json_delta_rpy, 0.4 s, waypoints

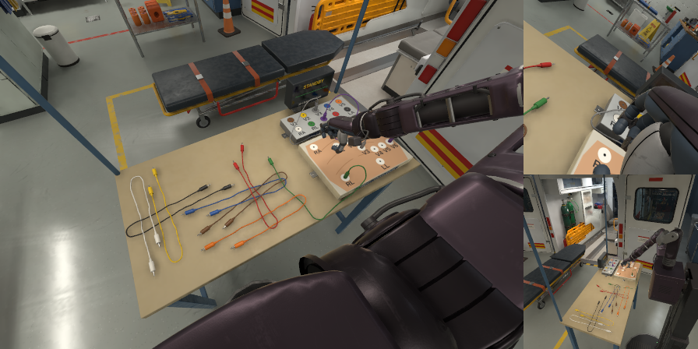R 385 -399 1023, 7 13 -99, 100 -1 7, 20, tips 14 16 91, 14 62 92, 6 36 63, -8 34 56, -18 33 48. Base. Head -28 57. Camera 112 -36 1494, 48 -25 -84, -47 -88 0

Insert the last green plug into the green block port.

{"arm": {"position": {"x": 51.2, "y": 56.8, "z": -38.9}, "rotation": {"roll": 20.1, "pitch": 1.9, "yaw": -35.4}, "thumb": {"thumb_x": 0.5, "thumb_y": -0.6, "thumb_z": -0.1}, "index": {"index_x": -0.1, "index_y": -0.2, "index_z": -0.1}, "middle": {"middle_x": 0.0, "middle_y": 0.0, "middle_z": 0.1}, "ring": {"ring_x": 0.0, "ring_y": -0.2, "ring_z": 0.3}, "little": {"little_x": 0.0, "little_y": 0.0, "little_z": 1.0}}, "base": {"forward": 0.0, "left": -0.1, "turn_left": 0.0}, "head": {"pan": 0.1, "tilt": 0.0}}
